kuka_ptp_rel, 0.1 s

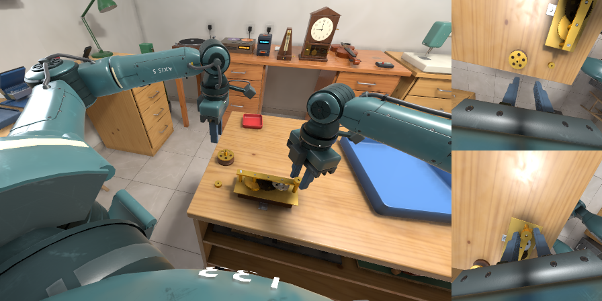R joints 92 -2 -93 75 93 -88 -69, 448 87 87, 0 0 -100, -57 -82 1, 29. L joints 96 69 -89 109 -86 96 -26, 418 337 130, -1 1 -100, -91 -40 0, 31. Torso joints 318. Base. Head 38 42. Camera 95 51 453, 59 46 -67, 61 -79 0

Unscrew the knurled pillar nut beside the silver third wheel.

R: PTP_REL {A1 0.36, A2 -0.13, A3 -0.46, A4 -0.11, A5 0.43, A6 0.34, A7 12.13}
